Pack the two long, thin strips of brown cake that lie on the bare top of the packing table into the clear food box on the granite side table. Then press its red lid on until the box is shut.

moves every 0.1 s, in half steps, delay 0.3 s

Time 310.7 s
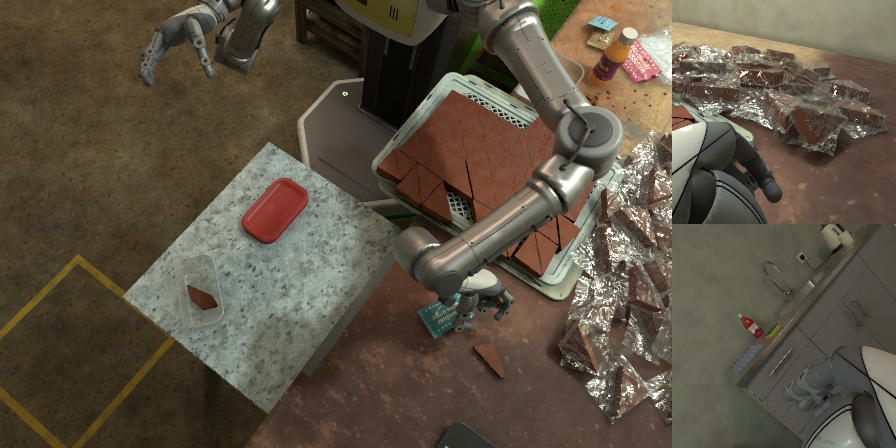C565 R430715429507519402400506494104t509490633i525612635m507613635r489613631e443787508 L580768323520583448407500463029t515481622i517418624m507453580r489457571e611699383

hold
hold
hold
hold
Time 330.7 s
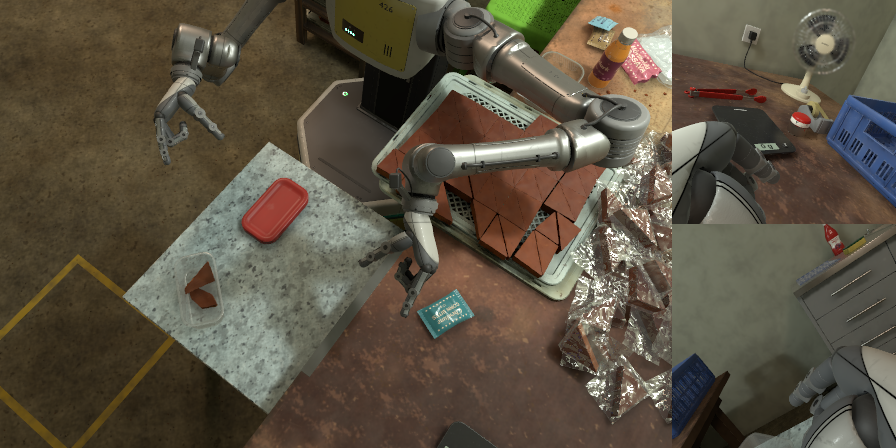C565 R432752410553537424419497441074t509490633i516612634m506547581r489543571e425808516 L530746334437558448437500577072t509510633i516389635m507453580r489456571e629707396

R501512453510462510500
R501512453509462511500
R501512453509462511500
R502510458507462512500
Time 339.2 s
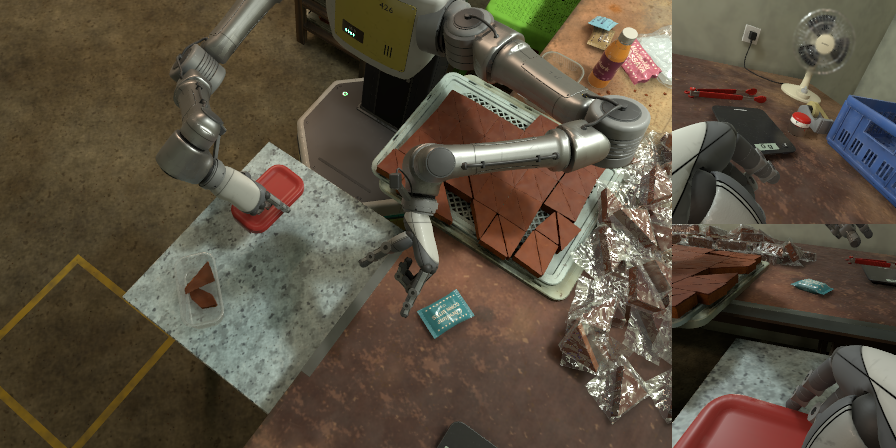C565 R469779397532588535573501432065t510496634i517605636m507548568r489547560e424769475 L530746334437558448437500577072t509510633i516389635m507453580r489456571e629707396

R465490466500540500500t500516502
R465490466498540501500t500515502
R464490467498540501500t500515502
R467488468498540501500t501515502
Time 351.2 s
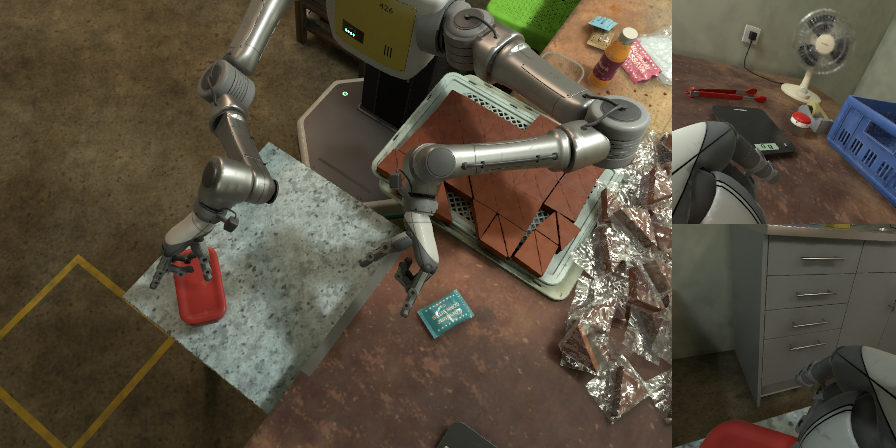C565 R435776348511588454403499476047t517542637i523638621m505572628r488550606e444764460 L530746334437558448437500577072t509510633i516389635m507453580r489456571e629707396

Rt499496503i498458521m500480515r502502498
Rt497484509i495410506m500417520r503453519
Rt496477505i494400463m501386479r506402499
Rt496476505i497437442m501408442r507400457
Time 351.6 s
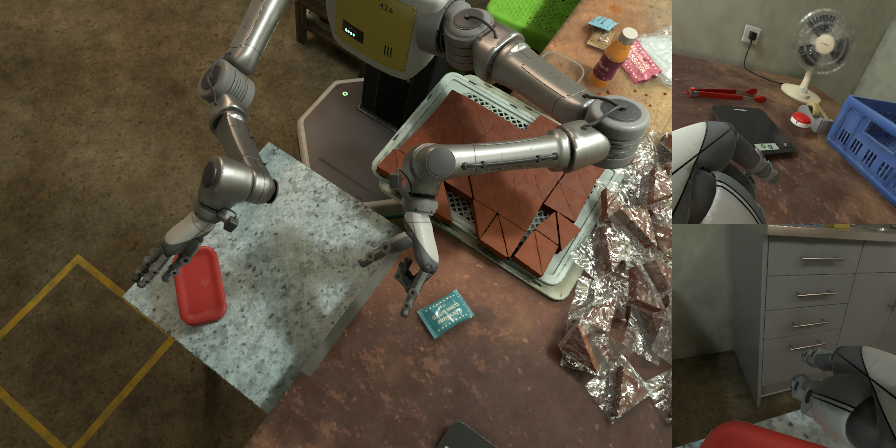C565 R435776348511588454403499476039t530602604i528651610m505663612r481649612e444764460 L530746334437558448437500577072t509510633i516389635m507453580r489456571e629707396

Rt498487499m501460442r506440433
Rt499496499
Rt499497503i498474453m500500493
Rt499497506i498477458
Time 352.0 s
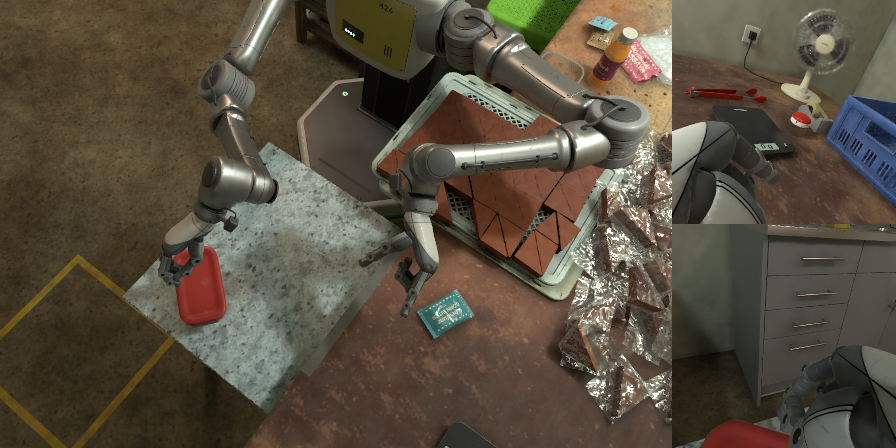C565 R435776348511588454403500476000t525579610i525580626m506548602r487556612e444764460 L530746334437558448437500577072t509510633i516389635m507453580r489456571e629707396

R508504497502498496500t499498505m500500497
R526514487503498485500t500501505i498479458
R539522479503498475500t499500505
R547528476503498472500t499498508m500500498
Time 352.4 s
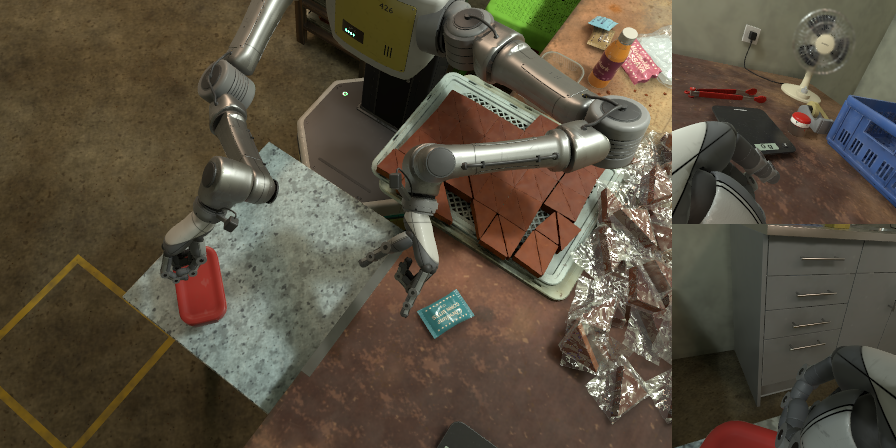C565 R435776348511588454403499476000t525573602i524567615m506543575r489541564e444764460 L530746334437558448437500577072t509510633i516389635m507453580r489456571e629707396

R538532480503498478500t499499506i498481459m500500498
R525538490502500486500m500500498
R510540500499500493500i498483460m500500498
R502534503t499500506m500501498
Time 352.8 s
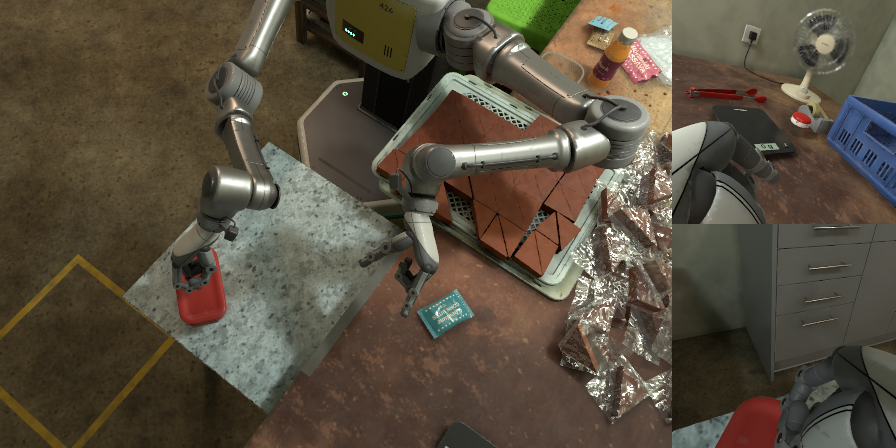C565 R442780343524587456404514475000t525570602i524564615m506543572r489541564e449763457 L530746334437558448437500577072t509510633i516389635m507453580r489456571e629707396

R500524503t499499506e500508503
R500518503t499498507i498485461e500502500
R500518503t499500506
R500524503
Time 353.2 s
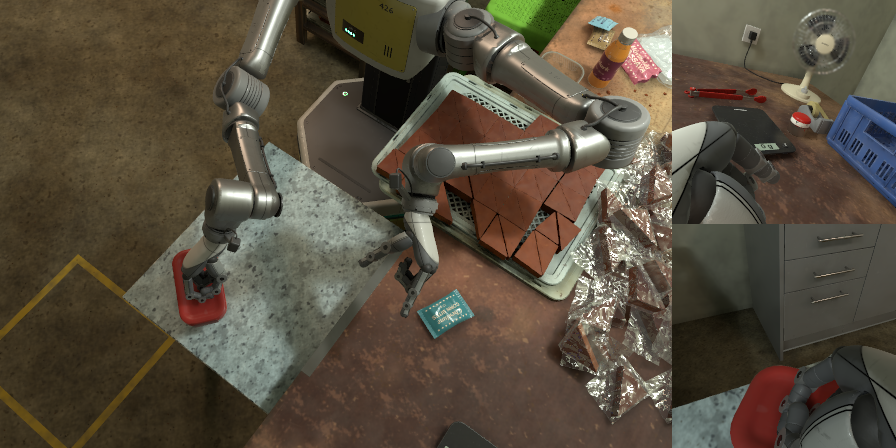C565 R446788342531585457406521474000t525569601i524562615m506543569r489541563e452765457 L530746334437558448437500577072t509510633i516389635m507453580r489456571e629707396

R500530503t500500505i499488458
R500536503t500501506i499490455
R501536502i499491453
Rt500501505i499491452r501502502
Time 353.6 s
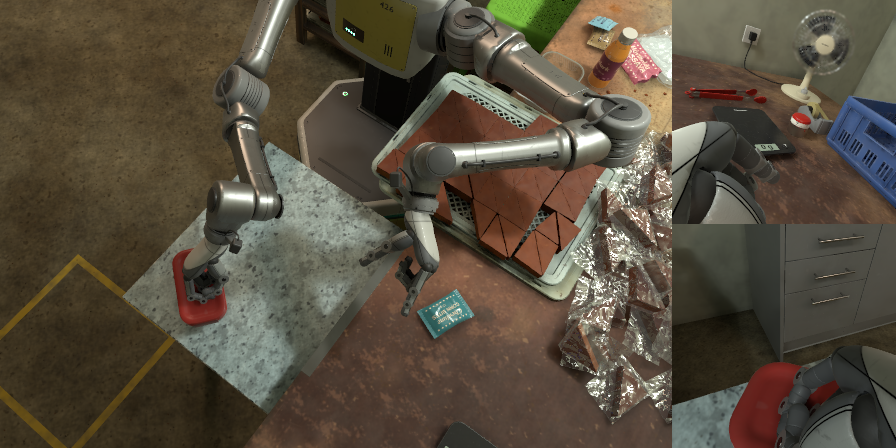C565 R446789342529585457405519474000t524567600i524560614m506544569r489540562e452765457 L530745335437557448437500577072t509510633i516389635m507453580r489456571e629707396

R501536502t500500504i499491450
Rr501502503
hold
R502524503t500500505
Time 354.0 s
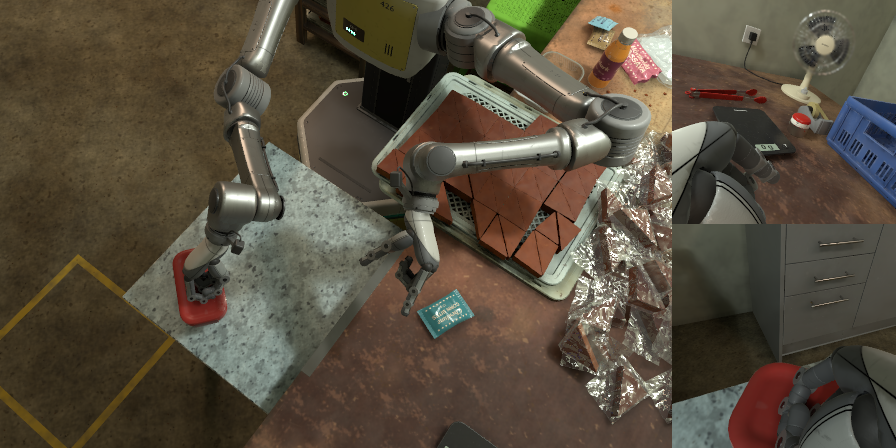C565 R446790342528586457405518473000t524566599i524560613m506544569r489540562e453765457 L530745335437557448437500577072t509510633i516389635m507453580r489456571e628707396

R502502503i500492452
R501470504r500502504
R499430506492502493500t499500506i500493453r500501504 L500496503
R496402521486502498500i500492463r500500501
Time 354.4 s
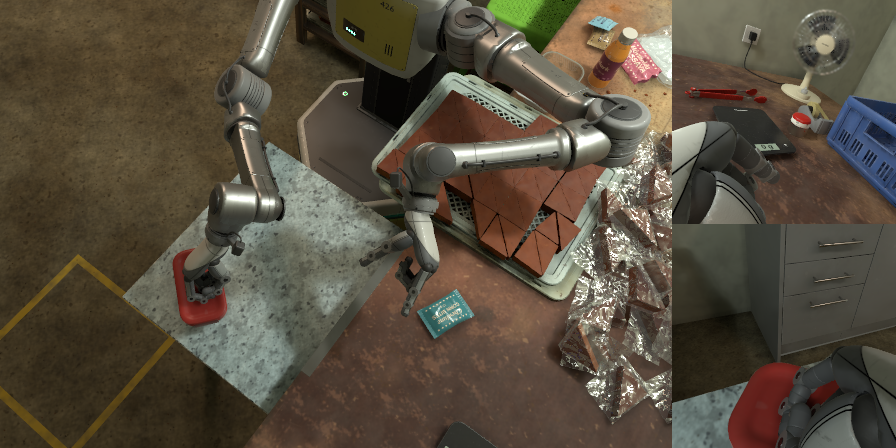C565 R446790342527587458405517474000t524565597i524559611m506544569r490540561e453765456 L530746335437557448437500577072t509510633i516389635m507453580r489456571e628707396

R490404546480502503500i500492466r500499499e447516529
R484422566472502507500i500493467r500499498e417532550
R480436577468502508500e405538567
R482448581468502508500i500492468e421542568
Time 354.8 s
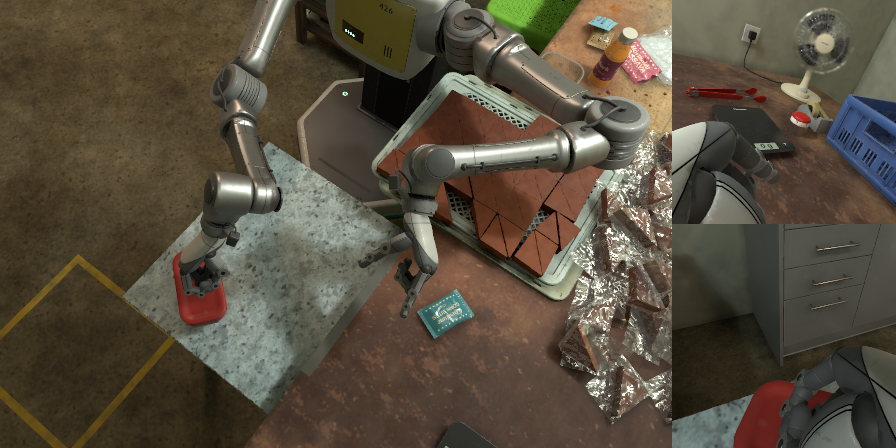C565 R446782342530585456405520474000t524564597i524558610m506544569r490542565e450763457 L530746334437558448437500578072t509510633i516389635m507453580r489456571e629707396

R486456572469502506500
R489462560474502506500
R489472547481500505500
R490480533488500504500
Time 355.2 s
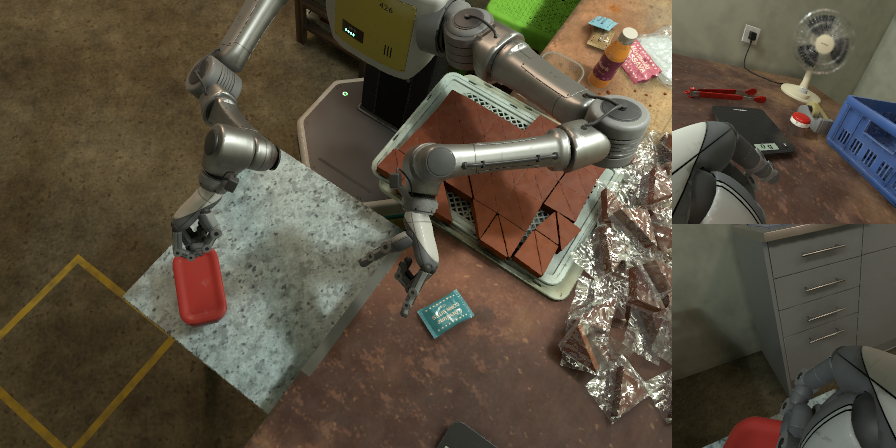C565 R442765356523574437404508473000t524565595i524559609m506544569r490541564e433771469 L530746334437558448437500578072t509510633i516389635m507453580r489456571e629707396

R495490517494500502500
hold
hold
R500498503
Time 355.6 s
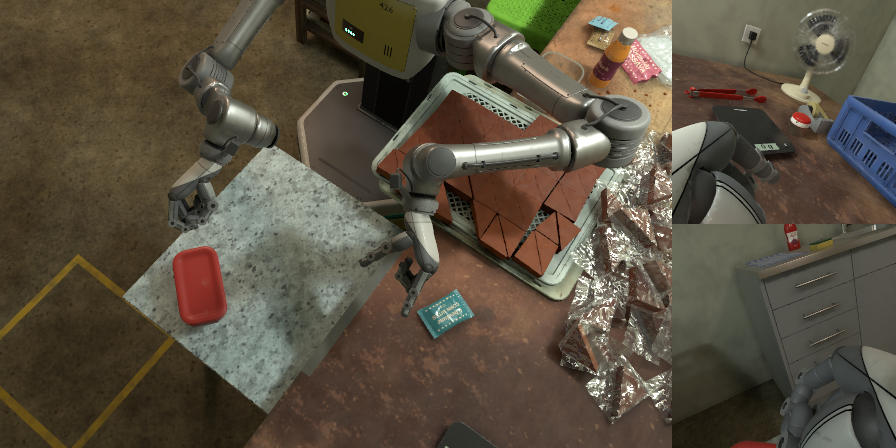C565 R440758366520565427404500474000t524565595i524559609m506544569r490541564e428777477 L530746334437557448437500578072t509510633i516389635m507453580r489456571e629707396

Rt500502507i500490474m500500501
Rt496489521i499488488m500498511r500498504
Rt492467532i500500517m500508540r499497525
Rt486434536i502531530m500538560r498524559
Rt485422527i503553519m498561553r497564562
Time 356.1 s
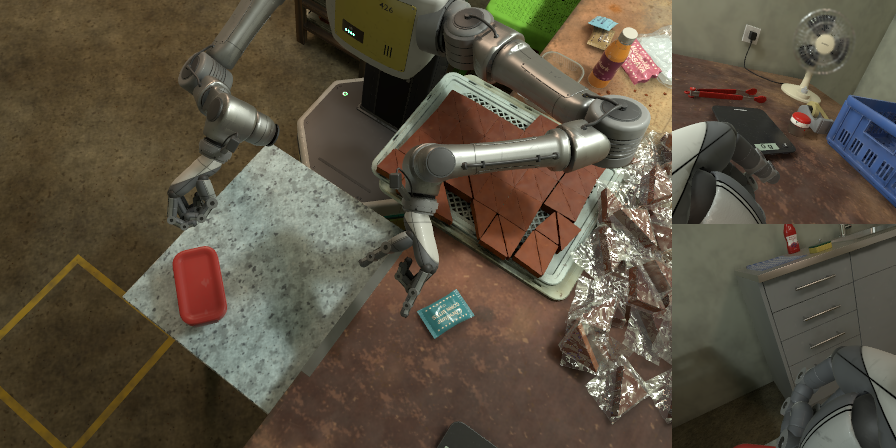C565 R440758366520565426404500474000t525565595i524560609m506544569r490541564e427777477 L530746334437558448437500577072t509510633i516389635m507453580r489456571e629707396

Rt490445509i502546504m498560527r500569541
Rt496476498i500525495m502536506r501551510
Rt499494500m502516500r501521498
Rt500498501i499503499m502506500r500509498
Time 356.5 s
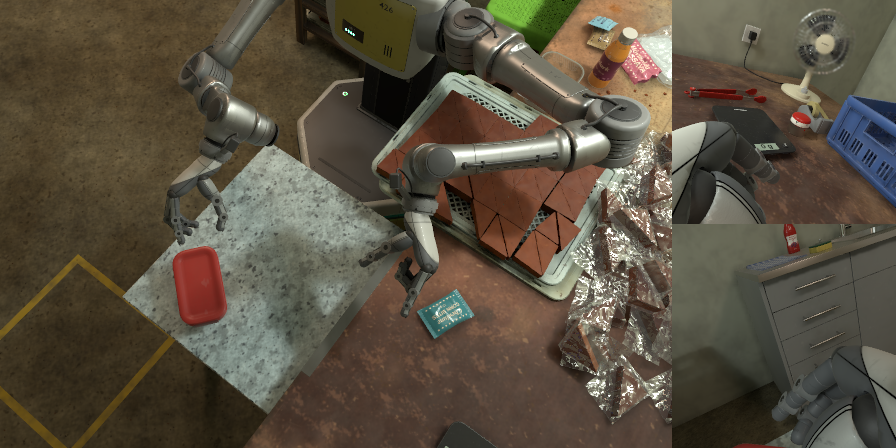C565 R440758366520565426404500474054t512512632i526590639m504574629r488560622e427777477 L530746334437558448437500577072t509510633i516389635m507453580r489456571e629707396

Rt500501501
Rt500502501i500499500r500502500
Rt500501501
hold
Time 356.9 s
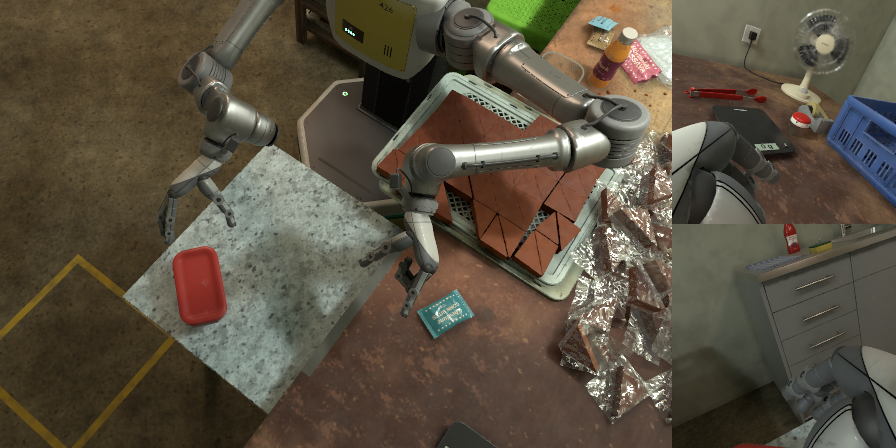C565 R440758366520565426404500474104t509488631i525614634m506612636r488612631e427777477 L530746334437558448437500577072t509510633i516389635m507453580r489456571e629707396

Rt500500501
hold
Ri499500500
Ri499499501
hold
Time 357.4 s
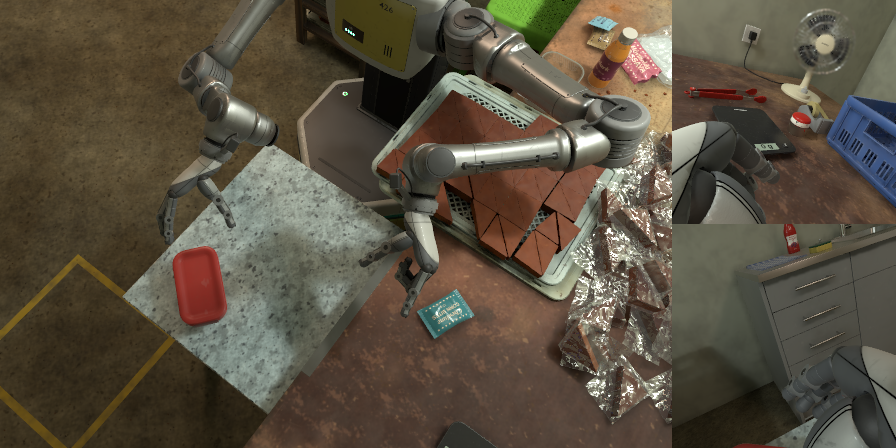C565 R440758366520565426404500474104t509489632i526613634m506612636r488614631e427777477 L530746334437558448437500577072t509510633i516389635m507453580r489456571e629707396

hold
hold
hold
hold
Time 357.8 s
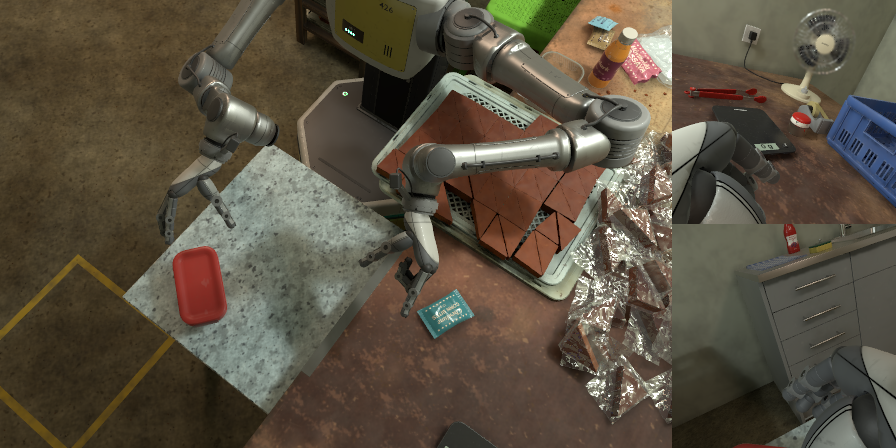C565 R440758366520565426404500474104t509489633i525613634m506612636r488614631e427777477 L530746334437558448437500577072t509510633i516389635m507453580r489456571e629707396

hold
hold
hold
hold
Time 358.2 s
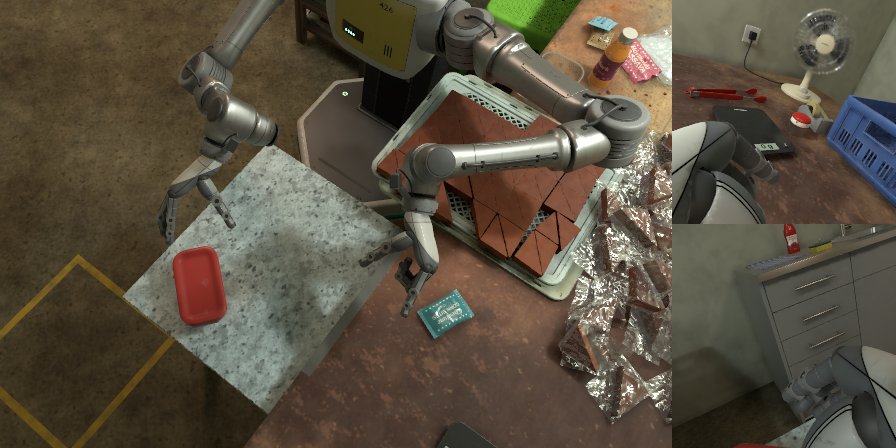C565 R440758366520565426404500474104t509489633i525612635m506612636r488614631e427777477 L530746334437558448437500577072t509510633i516389635m507453580r489456571e629707396

hold
hold
hold
hold
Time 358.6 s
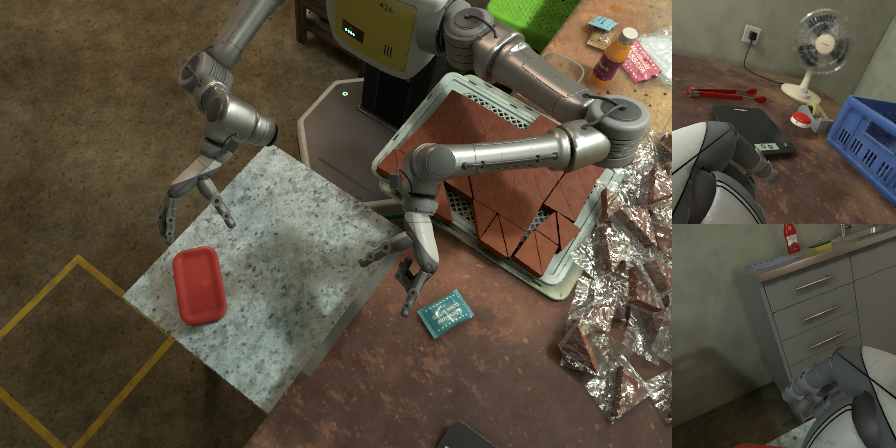C565 R440758366520565426404500474104t509489633i525612635m506612636r488613631e427777477 L530746334437558448437500577072t509510633i516389635m507453580r489456571e629707396

done
